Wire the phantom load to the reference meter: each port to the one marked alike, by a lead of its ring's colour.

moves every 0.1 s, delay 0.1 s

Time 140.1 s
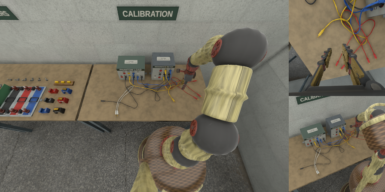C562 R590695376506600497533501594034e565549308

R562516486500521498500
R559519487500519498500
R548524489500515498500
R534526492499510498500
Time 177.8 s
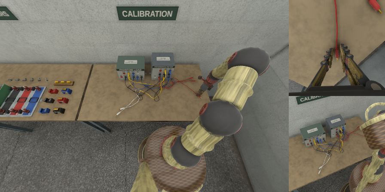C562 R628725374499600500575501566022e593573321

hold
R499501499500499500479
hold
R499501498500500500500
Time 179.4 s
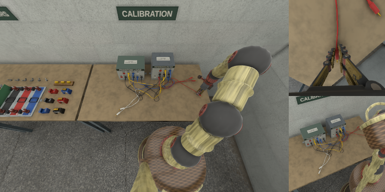C562 R624718374500600500572500570010e589568318

R447465502499481501500
R443473503499480501500
R442477505500479501500
R441480505500478501500
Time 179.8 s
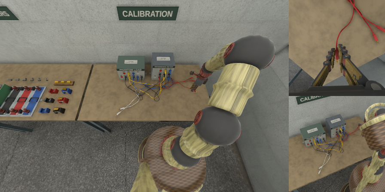C562 R605703376501600500551500586010e575555313

R440481505500477501500
R439483505500475501500
R439485506500475501500
R439487507499474501500
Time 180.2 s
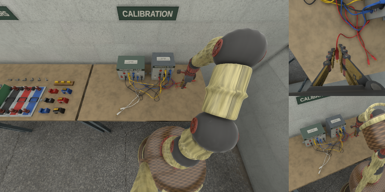C562 R580696378501600500519499598010e562549309

R440488507499474501500
R440489508500474501500
R440490508500473501500
R440491509500473501500
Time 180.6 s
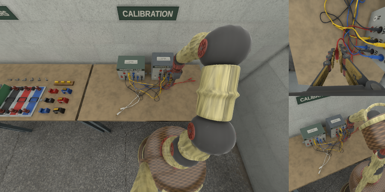C562 R551691382501600500476500597010e548547308

R440492509500473502500
R440492510500473502500
R441493510500473501500
R440494511500474501500
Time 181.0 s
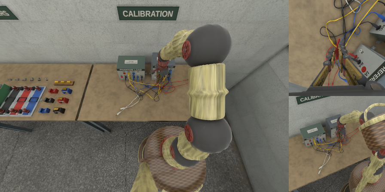C562 R529688385501600500444500583010e540547309

R440495511500474501500
R441496512500475501500
R441497512500476501500
R441498513500476501500
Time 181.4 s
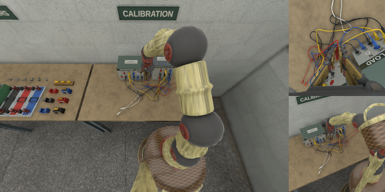C562 R504686390501600500417501556010e529550313

R440499513500477501500
R441501514500479502500
R441502515501480502500
R442506515501481501500
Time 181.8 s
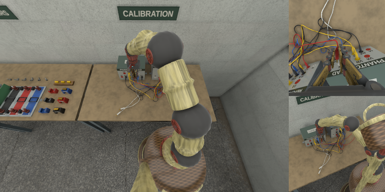C562 R478686396501600499403501526010e516557318

R445511515501483501500
R460521512500488501500
R478528508500492501500
R493525504501496502500
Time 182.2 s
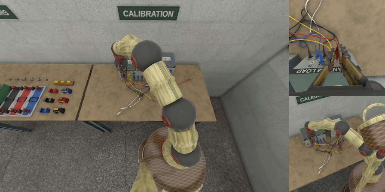C562 R455694402501600499400501500010e503572326

R500516501
R503506499
hold
hold
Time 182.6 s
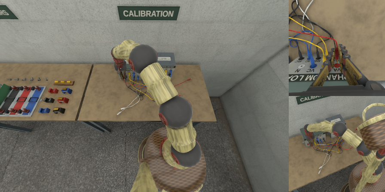C562 R454700403500600500400500498010e502574327

hold
R501500504500499500500
R502499508500498500500
R502499509
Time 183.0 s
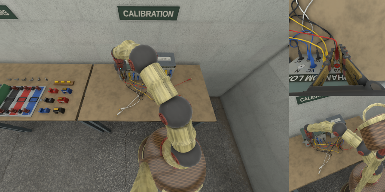C562 R454701404500600500400500497010e502576329

R501497508
R501498506501500500500
R501496505
R501497504
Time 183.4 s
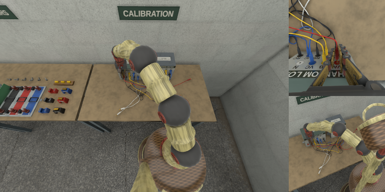C562 R454701408500600500400500496010e502578330

hold
hold
R501497504
R501497507502500501500
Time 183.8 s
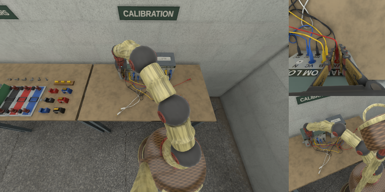C562 R454701408500600500400500496010e502578331

R501497509
R501496510503500501500
R501495512
R500495514
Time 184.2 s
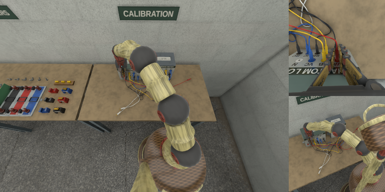C562 R454701411500600500400500496010e502579333

hold
hold
hold
R501497504502500500500
R501498500501500500510
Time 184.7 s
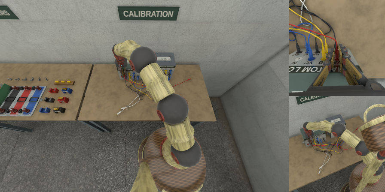C562 R454701412500600500400499496010e501581334

R501498499
R501498499501500500500
hold
hold
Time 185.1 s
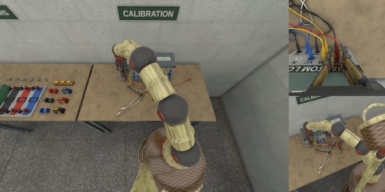C562 R454701411500600500400500496016e501580332

hold
R501496497500500500500
R501489497
R501480494500499500500
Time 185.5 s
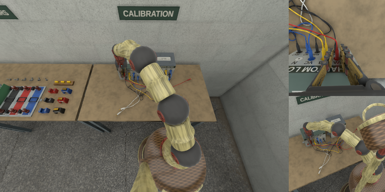C562 R454701411500600500400500496021e502579332

R501470483500494500500
R501467470500487500514
R501476459500478500500
R501491452500471500500
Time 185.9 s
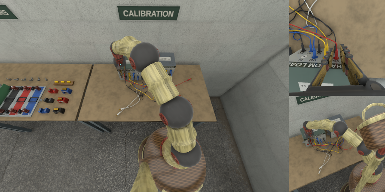C562 R454691404500600500401500487021e503570324

R500503452499467499500
R500506454499465499500
R501508456499464500500
R501508457499464500500
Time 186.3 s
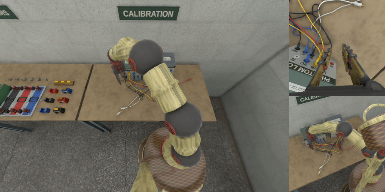C562 R454690385500600500418500443035e504561314

R501510457500464500500
R500511458500464500500
R500513458499464500500
R501514458499464500500
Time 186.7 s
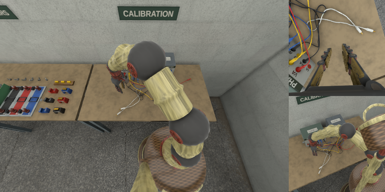C562 R454696365500600501465501406035e504555304

R501516457500465500500
R501518456500467500500
R500519461499472500500
R501519468499478500500
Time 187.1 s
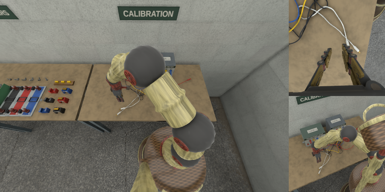C562 R454703349500600501509501400035e503555299

R501516479499487500500
R501512488500495500500
R500505495
hold
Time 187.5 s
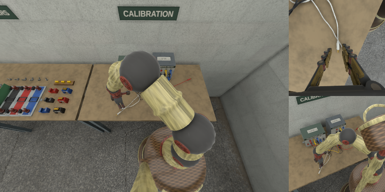C562 R454711339500600500531500405035e500557298

hold
hold
R506511500500501501487
R510523501
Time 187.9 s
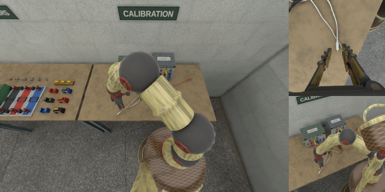C562 R454711339500600500530500405035e499558298

R509527501499501500500
R504523501500501500500
R502517499
R501511498
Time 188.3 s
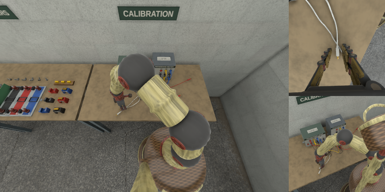C562 R457723339500600499529499404031e496564302

R501503499
hold
R501500499
hold
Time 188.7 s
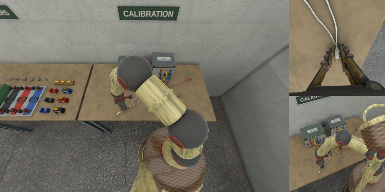C562 R457725340500600500529500404021e496565303

hold
R501500499500500500479
hold
hold
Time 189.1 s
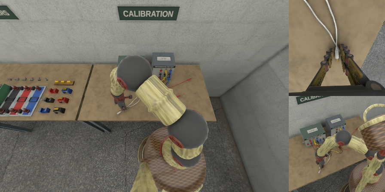C562 R456725340500600500529500404021e495565303

hold
hold
hold
R501499500
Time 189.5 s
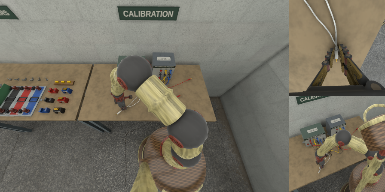C562 R456725339500600499529499404013e495565303

hold
hold
hold
hold
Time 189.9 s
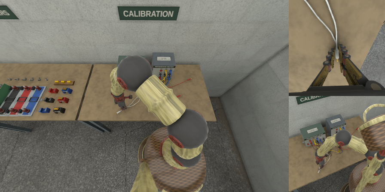C562 R457725339500600499529500404011e495565303

R501489500501501500500
R502477502500503500500
R506462509500512500500
R511453517500522500500
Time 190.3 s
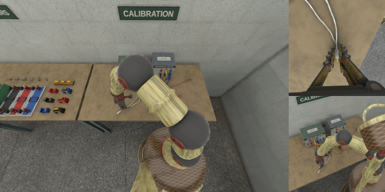C562 R457721340500600500527500404011e498562302

R515454527500530500500
R519460534499533500500
R520468539499535499500
R520472541500536499500
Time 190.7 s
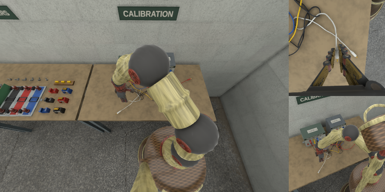C562 R463701353499600499481499402011e509552302

R521477541500537499500
R522480541501537500500
R523482542501537500500
R523484543501536500500
